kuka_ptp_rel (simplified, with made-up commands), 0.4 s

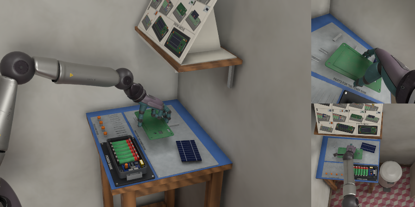R joints -28 38 -36 76 12 36 16, 700 32 64, 2 0 -100, 95 -31 2, 92, tips 15 -6 124, 24 100 125, 6 100 125, -10 42 56, -22 41 51. Torso joints 486. Base. Camera -9 -928 771, 53 71 -47, 80 -60 0

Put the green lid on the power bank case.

PTP_REL {A1 -4.05, A2 -12.88, A3 -3.49, A4 18.42, A5 -4.78, A6 -6.98, A7 -1.87}
GRIP(77.1)
